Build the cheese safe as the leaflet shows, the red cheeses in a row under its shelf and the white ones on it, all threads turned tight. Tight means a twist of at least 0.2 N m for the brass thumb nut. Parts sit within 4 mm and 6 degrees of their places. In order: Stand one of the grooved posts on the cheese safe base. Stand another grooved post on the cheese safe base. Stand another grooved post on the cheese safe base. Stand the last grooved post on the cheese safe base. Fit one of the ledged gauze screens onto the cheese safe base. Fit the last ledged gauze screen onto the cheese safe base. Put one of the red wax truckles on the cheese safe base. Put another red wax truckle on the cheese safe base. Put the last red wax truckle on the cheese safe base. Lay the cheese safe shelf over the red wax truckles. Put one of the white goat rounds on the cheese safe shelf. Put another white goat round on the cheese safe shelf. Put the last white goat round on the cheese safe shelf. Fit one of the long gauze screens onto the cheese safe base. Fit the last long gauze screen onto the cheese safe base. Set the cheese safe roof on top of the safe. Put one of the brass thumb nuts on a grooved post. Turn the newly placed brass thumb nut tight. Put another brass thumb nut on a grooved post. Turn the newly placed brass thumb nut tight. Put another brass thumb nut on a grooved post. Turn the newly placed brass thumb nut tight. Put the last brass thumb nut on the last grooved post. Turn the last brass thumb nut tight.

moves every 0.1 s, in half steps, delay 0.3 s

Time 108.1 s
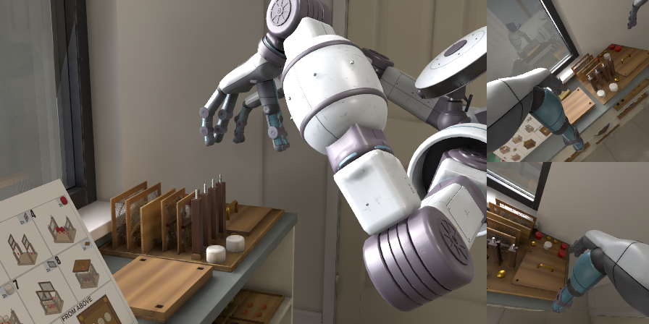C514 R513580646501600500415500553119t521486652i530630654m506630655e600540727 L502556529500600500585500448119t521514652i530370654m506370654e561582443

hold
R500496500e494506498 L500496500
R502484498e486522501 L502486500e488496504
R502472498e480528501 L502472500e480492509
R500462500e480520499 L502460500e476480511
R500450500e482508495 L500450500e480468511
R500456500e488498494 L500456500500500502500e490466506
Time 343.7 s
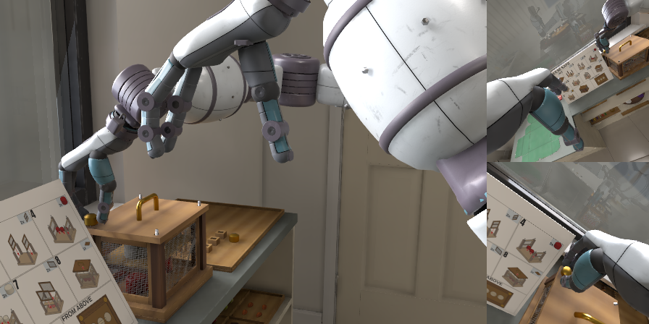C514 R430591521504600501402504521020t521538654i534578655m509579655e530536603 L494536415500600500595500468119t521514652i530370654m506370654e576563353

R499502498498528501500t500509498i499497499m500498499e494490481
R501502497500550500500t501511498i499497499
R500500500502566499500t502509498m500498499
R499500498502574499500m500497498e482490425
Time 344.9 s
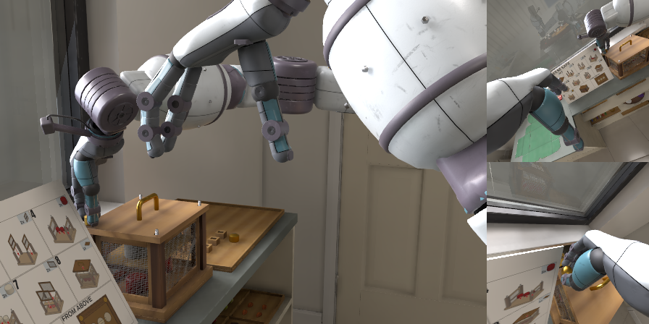C514 R430592521503600496466505594018t521540653i534577655m509578654e525536575 L494536415500600500595500468119t521514652i530370654m506370654e576562353

Rt500499500i500501500
Rt500499500i500501500m500501500
Ri500502500m500502500
Rt500497500i500503500m500503500
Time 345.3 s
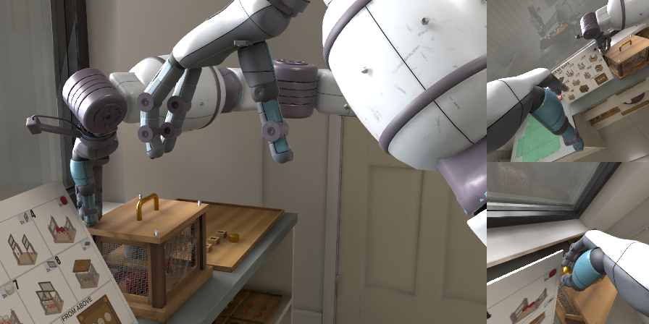C514 R430591521502600497478503597020t521538654i534578654m509579655e525537568 L494536415500600500595500468119t521514652i530370654m506370654e576562353

hold
Rt501497500m500501500
hold
R500500500500498500500
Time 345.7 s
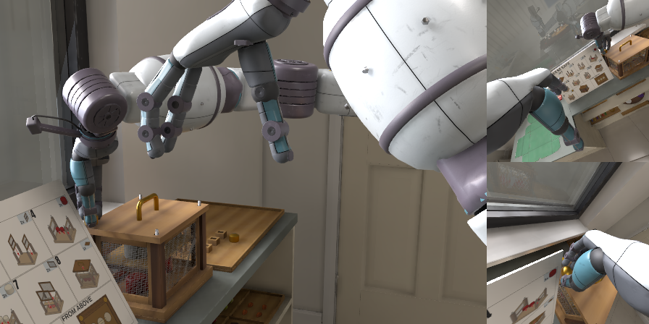C514 R430591521502600497478503597024t520536654i534580654m509581655e525537568 L494536415500600500595500468119t521514652i530370654m506370654e576562353

R500500500500480500500
R500500500500460500500
R502500504500442500500e505486576
R502500504499430498500
R501498502497424499500
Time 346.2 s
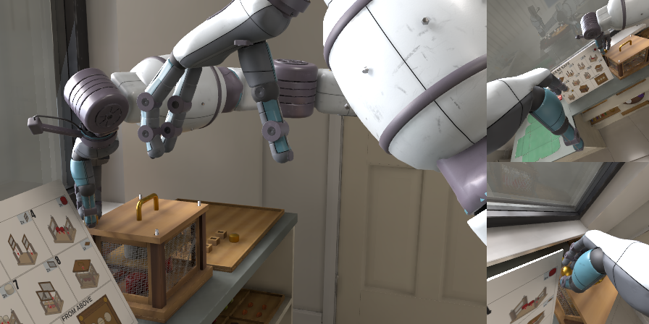C514 R430591521502600497472503596027t521534654i534581654m509582655e525537570 L494536415500600500595500468119t521514652i530370654m506370654e576562353

R500498500498422501500e515496589
R498500501498422501500
R500500500497424499500t500504499i500499500m500498500e518506575
R501500502496436500500t500507499i500496500m500495500
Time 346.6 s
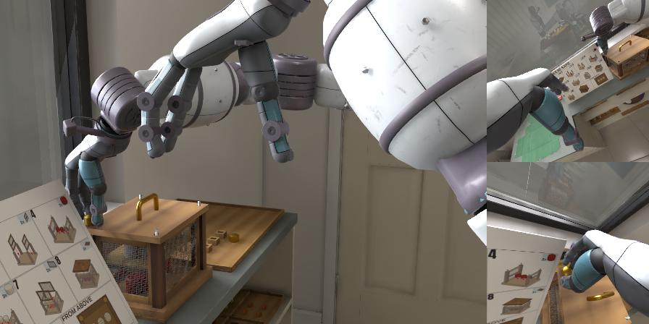C514 R430591521504600499425504566027t521534654i534581654m509582655e527534591 L494536415500600500595500468119t521514652i530370654m506370654e576563353

R501502502496450502500m500495500
R498504501498470501500t500501500i500495500m500495500
R498500501498492501500i499500500m500499500
R499502498497518499500t500503499i499499499m500498499
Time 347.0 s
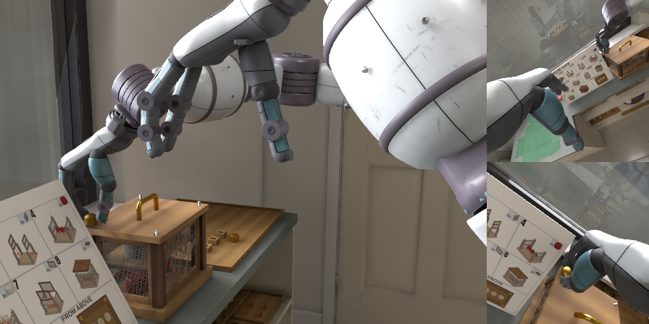C514 R430592521504600501402504522021t522538653i534579654m509579655e531536604 L494536415500600500595500468119t521514652i530370654m506370654e576563353

R499502498499540498500t500508498i499498499m499498498e491486467
R499500498500560500500t500510497i500497499m499496498
R500498500500572500500t501509498
R499500498502576499500i500497499e483492421
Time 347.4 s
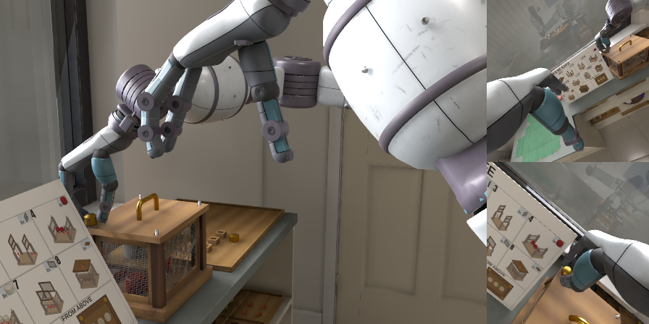C514 R430592521505600499403505522020t521537653i533578654m509577655e530536602 L494536415500600500595500468119t521514652i530370654m506370654e576562353

R499500498502578499500
R501498497504580500500i499496499
R502500499504576498500
R499500498502566499500e492504411
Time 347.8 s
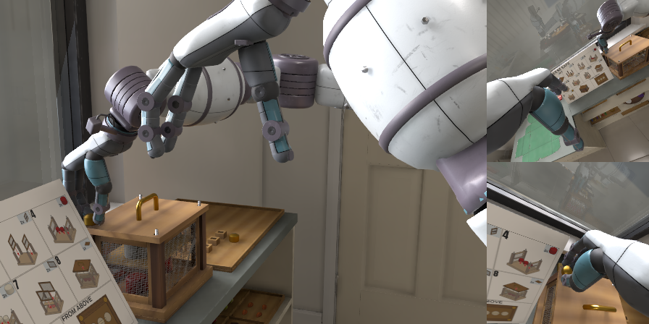C514 R430592521504600497422505562017t521539653i534578654m509577654e527535592 L494536415500600500595500468119t521514652i530370654m506370654e576562353

R500498500502552499500t501506498i499497499m500497499
R500498500503530501500t501502500i500499500m500499500
R500496500503508501500t500499500i500501500m500501500
R501496502502482499500
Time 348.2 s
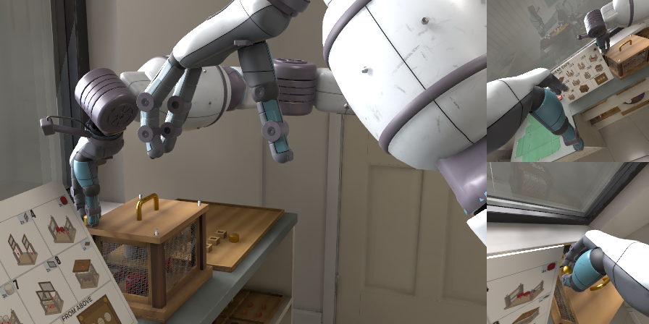C514 R430592521502600496469505595017t521539653i534577654m509577654e525536570 L494536415500600500595500468119t521514652i530370654m506370654e576562353

R501498502500460500500i500501500m500501500
R501498502500442500500t500499500i500501500m500501500
R501498502500430500500t500498500i500502500m500503500e509488587
R501500502498424501500
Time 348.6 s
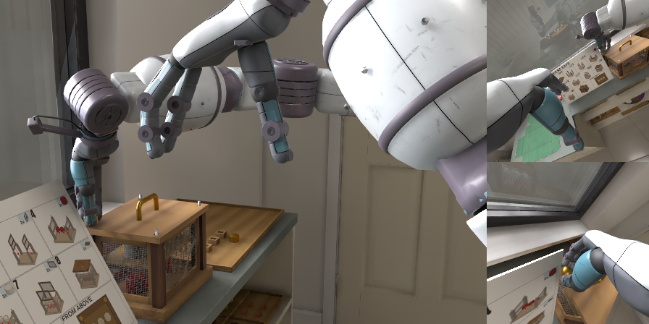C514 R430591521503600497468503595020t521537653i534579654m509578654e525536573 L494536415500600500595500468119t521514652i530370654m506370654e576562353

R499500503498422501500i500501500m500501500e515494589
R498498501497422499500m500501500
R500500500497424499500t501502500i500499500m501499500
R501502502498434501500t501505500i500496500m501495500e518510566
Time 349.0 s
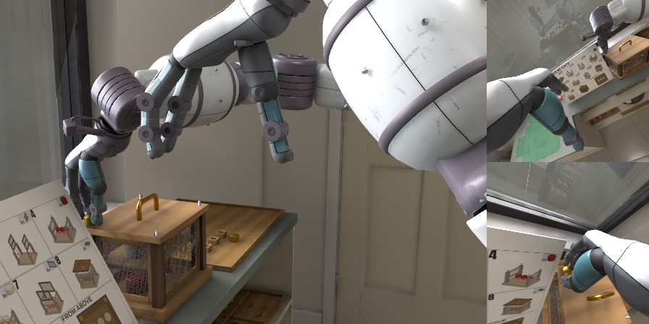C514 R430591521504600499426503567024t520536653i534580654m509581654e527534591 L494536415500600500595500468119t521514652i530370654m506370654e576563353

R501504502498448501500m500495500
R500500500496470502500t500499500i500496500m500495500
R500502500497494499500t500501500i499500500m500499500
R499502498497518499500t500505498i499499499m500499499
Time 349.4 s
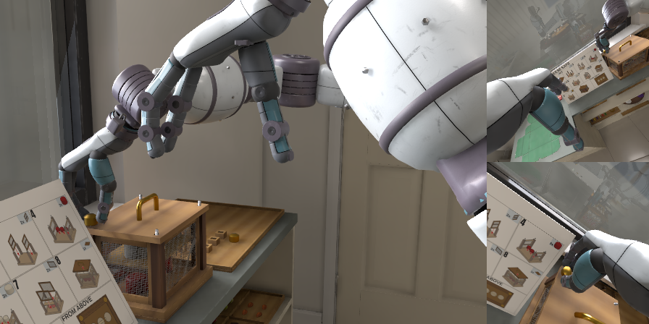C514 R430592521505600501404504526022t521537653i534579654m509580654e530536602 L494536415500600500595500468119t521514652i530370654m506370654e576563353

R499502498498540501500t501510497i499498499m500498498
R500502500500558500500t501510497i500497499e487484451
R500500500502572499500m500497499
R499500498502578499500i500496499
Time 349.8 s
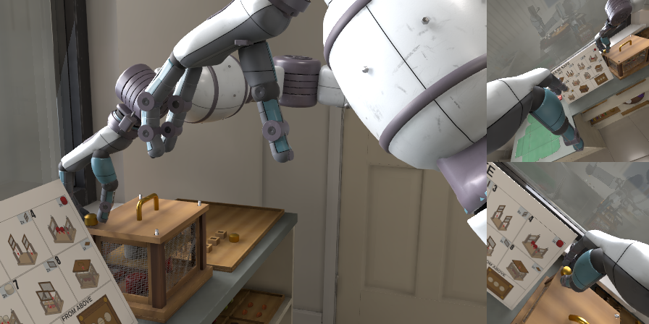C514 R430592521504600500402504519020t521537653i533578654m509577655e531536604 L494536415500600500595500468119t521514652i530370654m506370654e576562353

R499500498502578499500
R499500498502578499500t501508499m499496499e486500406
R500500500502576499500
R500500500504566498500
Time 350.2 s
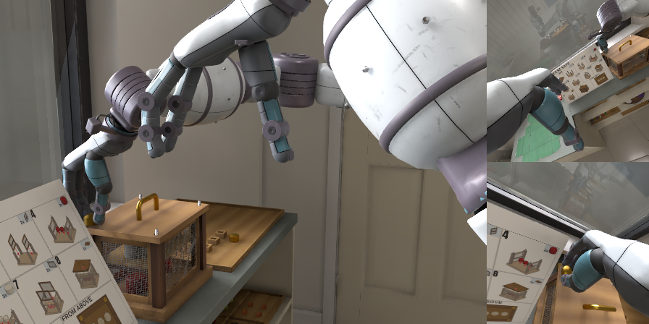C514 R430592521504600497422505563018t521539652i534578654m509577654e527535592 L494536415500600500595500468119t521514652i530370654m506370654e576562353

R499500498504552498500t502506498i499497499m500498499
R499498498503530501500t501502500i500499500m500499500
Rt500499500i500501500m500501500
R501498502
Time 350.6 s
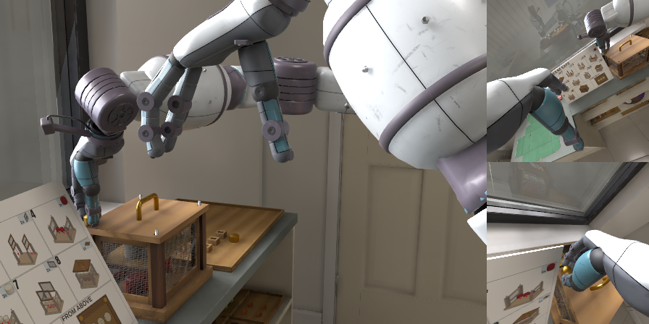C514 R430592521503600496465505594018t520539653i534578654m509577654e525536573 L494536415500600500595500468119t521514652i530370654m506370654e576562353

R501498502t500499500i500501500m500501500
Ri500501500m500502500
Rt500498500i500502500m500503500
Rt500498499
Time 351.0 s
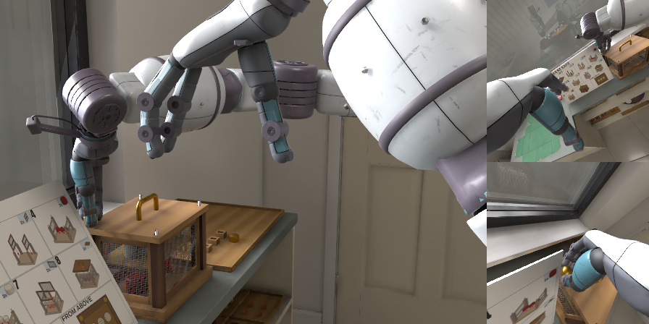C514 R430591521502600497478504598020t520538653i534579654m509578654e525537568 L494536415500600500595500468119t521514652i530370654m506370654e576562353

R500500500500496500500i500501500
R500500500500480500500t501499500m500501500
R498500501500460500500e504484552
R499498503500442500500t501499501i500501500
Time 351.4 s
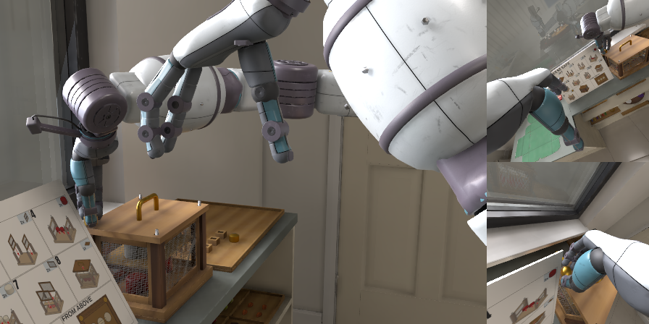C514 R430591521502600497478503597024t520536653i534580654m509580654e525537568 L494536415500600500595500468119t521514652i530370654m506370654e576562353

R502498504499430498500
R501498502497424499500
R501500502498422501500e515496591
R501500502498422501500
